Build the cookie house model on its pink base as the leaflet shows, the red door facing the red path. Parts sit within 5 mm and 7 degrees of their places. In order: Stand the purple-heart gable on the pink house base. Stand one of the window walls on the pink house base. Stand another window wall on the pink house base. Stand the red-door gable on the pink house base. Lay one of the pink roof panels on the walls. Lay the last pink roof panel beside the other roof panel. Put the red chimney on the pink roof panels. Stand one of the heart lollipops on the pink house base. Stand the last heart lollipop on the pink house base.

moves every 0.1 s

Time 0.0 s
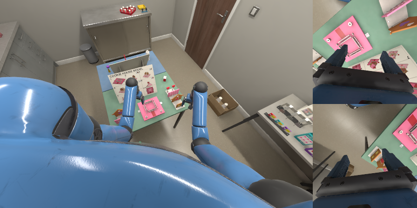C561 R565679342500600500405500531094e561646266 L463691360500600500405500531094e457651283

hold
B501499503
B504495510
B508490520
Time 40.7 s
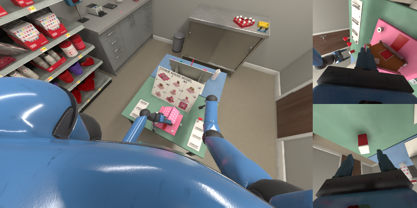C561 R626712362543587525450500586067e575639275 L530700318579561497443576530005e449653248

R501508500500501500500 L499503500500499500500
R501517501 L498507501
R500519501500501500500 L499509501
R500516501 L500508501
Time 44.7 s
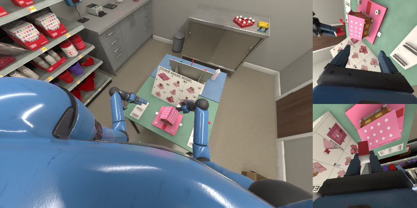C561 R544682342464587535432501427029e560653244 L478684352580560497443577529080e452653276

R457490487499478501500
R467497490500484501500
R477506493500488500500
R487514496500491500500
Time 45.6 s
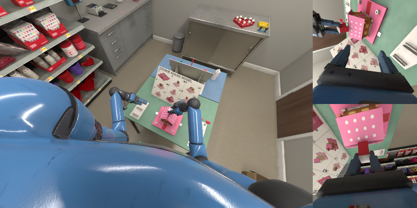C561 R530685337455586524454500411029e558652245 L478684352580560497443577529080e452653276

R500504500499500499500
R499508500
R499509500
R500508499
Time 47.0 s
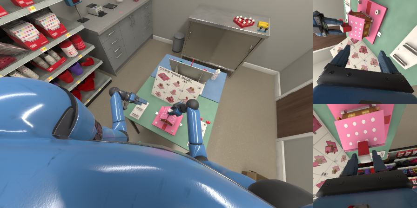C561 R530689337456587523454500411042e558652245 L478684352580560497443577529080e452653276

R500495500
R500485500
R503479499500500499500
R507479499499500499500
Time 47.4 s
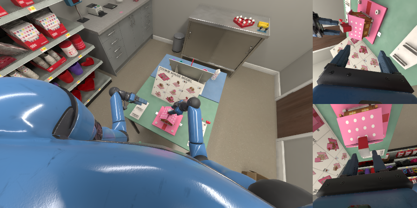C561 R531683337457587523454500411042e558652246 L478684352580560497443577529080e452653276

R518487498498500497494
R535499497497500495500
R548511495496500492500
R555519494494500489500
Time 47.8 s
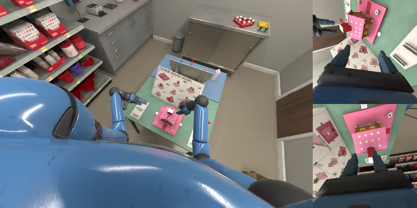C561 R548684336465592518454500411037e560652248 L478684352580560497443577529080e452653276

R559522494493500487500
R560523493493500486500
R560523493493500485500
R560523493493500486500
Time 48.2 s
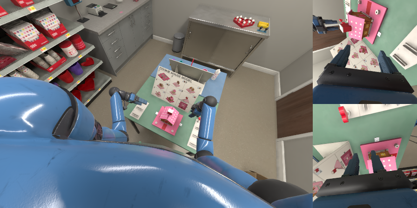C561 R574694333484598508454500411036e564651251 L478684352580560497443577529080e452653276

R557522493493500487500
R553519494494500489500
R542518496496500492500
R526518498498500494500
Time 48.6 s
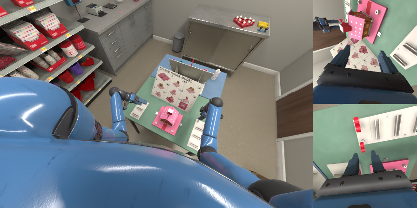C561 R595703331498600500454499411036e568649255 L478684352580560497443577529080e452653276

R512514498
R504506499500500498500
hold
hold
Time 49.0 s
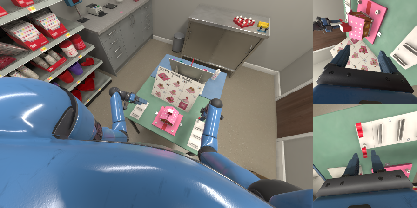C561 R597706331500600500454500411036e569649256 L478684352580560497443577529080e452653276

hold
R499509501
R499519501
R499522501
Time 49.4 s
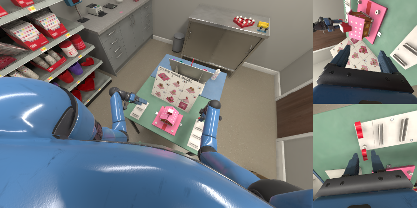C561 R597711331500600500454500411036e569649256 L478684352580560497443577529080e452653276

R500519500
R500511500
hold
hold
hold
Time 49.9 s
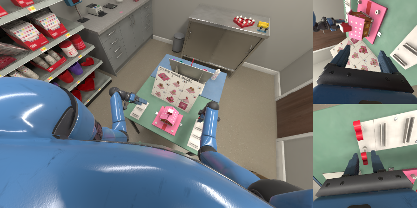C561 R597715331500600500454500411036e569649256 L478684352580560497443577529080e452653276

R500500499500500500464
hold
hold
hold
hold
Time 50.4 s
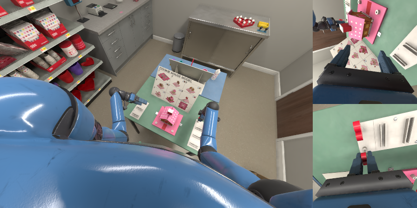C561 R597715331500600500454500411012e569649256 L478684352580560497443577529080e452653276

hold
hold
hold
R500498500
R500489500
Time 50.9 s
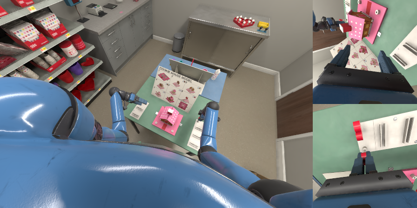C561 R597714331500600500454500411011e569649256 L478684352580560497443577529080e452653276

R499479500
R493476497
R483478492
R467485484
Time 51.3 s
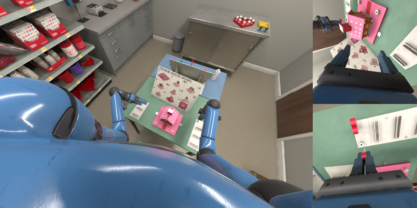C561 R591705328500600500454501411011e567650253 L478684352580560497443577529080e452653276

R454492478
R446498474
R443500473
R442500473
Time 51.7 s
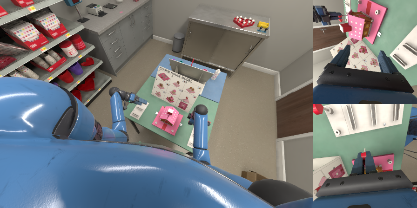C561 R568703317501600500454501411011e560653239 L478684352580560497443577529080e452653276

R443501476
R444501480
R445501485
R447501491
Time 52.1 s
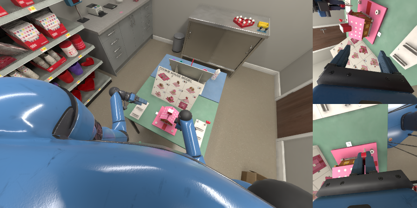C561 R543704309501600500454501411011e558654231 L478684352580560497443577529080e452653276

R450501497
R453500505
R456500511
R456500520
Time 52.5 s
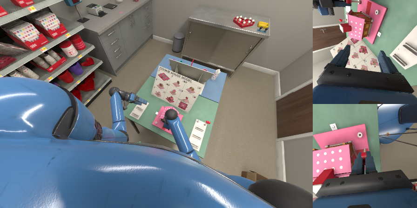C561 R523704311501600500454500411011e555654237 L478684352580560497443577529080e452653276

R455500527
R457500530
R461501528
R472505520
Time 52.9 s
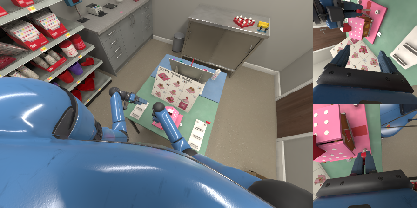C561 R505704323501600500454500411011e545650253 L478684352580560497443577529080e452653276

R485509510
R494506504
hold
hold
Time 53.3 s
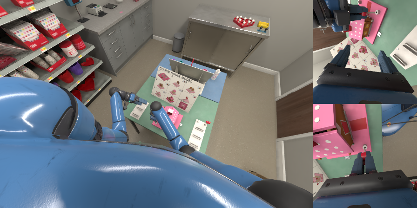C561 R502707325500600500454500411011e542648256 L478684352580560497443577529080e452653276

hold
R500505500
R500509500
R500510500
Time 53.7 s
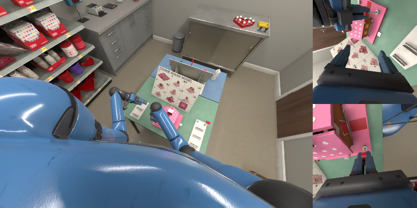C561 R502709325500600500454500411011e542648256 L478684352580560497443577529080e452653276

R500510500
R500509500
R500509500
hold
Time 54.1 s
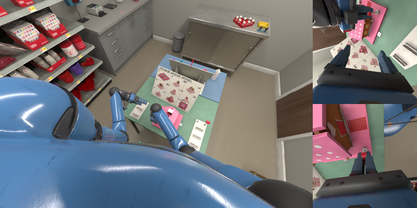C561 R502713325500600500454500411011e542648256 L478684352580560497443577529080e452653276

R500501500
hold
hold
R500501500500500500513
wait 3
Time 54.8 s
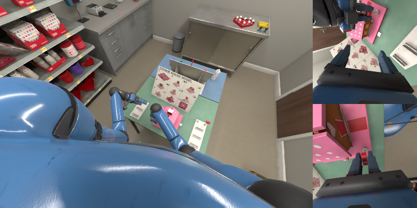C561 R502713325500600500454500411024e542648256 L478684352580560497443577529080e452653276

hold
hold
R500494500
R500484500
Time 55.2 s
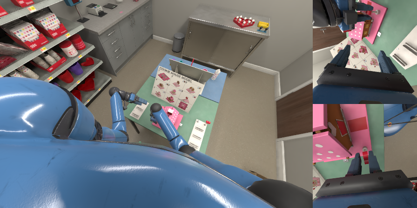C561 R502712325500600500454500411024e542648256 L478684352580560497443577529080e452653276

R502477498
R505474496
R515477490500500500512
R530485480
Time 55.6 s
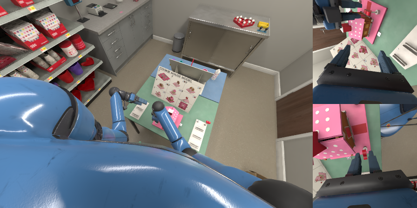C561 R507701322500600500454500411024e545649253 L478684352580560497443577529080e452653276

R542493471
R549499466
R551502468
R548503474
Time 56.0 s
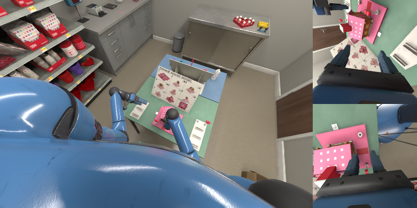C561 R528700309499600500454500411036e555654237 L478684352580560497443577529080e451653277

R546502482
R548502489
R552502494
R554502499
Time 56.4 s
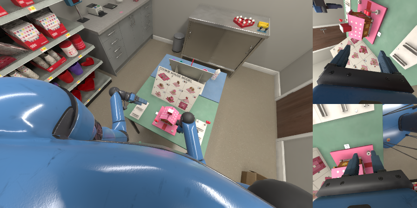C561 R550701305499600500454500411036e559654226 L478684352580560497443577529080e452653276

R556502505
R558503510
R560502515
R561502520
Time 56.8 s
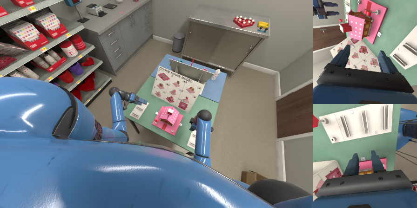C561 R575702310499600500454500411036e559654231 L478684352580560497443577529080e452653276

R561502522
R562501523
R559501521
R554501519
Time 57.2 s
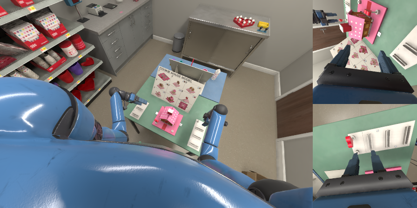C561 R601703319499600500454500411036e566652246 L478684352580560497443577529080e452653276

R542504515
R526509509
R512509505
R504504502
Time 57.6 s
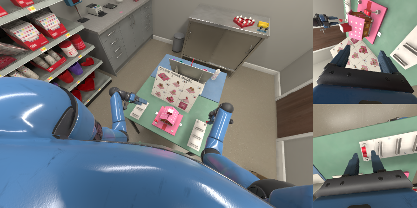C561 R611706323500600500454500411036e572649253 L478684352580560497443577529080e452653276

hold
hold
hold
R500510500
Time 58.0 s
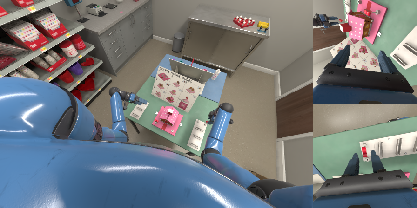C561 R611706323500600500454500411036e572649253 L478684352580560497443577529080e452653276

R500519500
R500521500
R501519500500501500500
R500512499
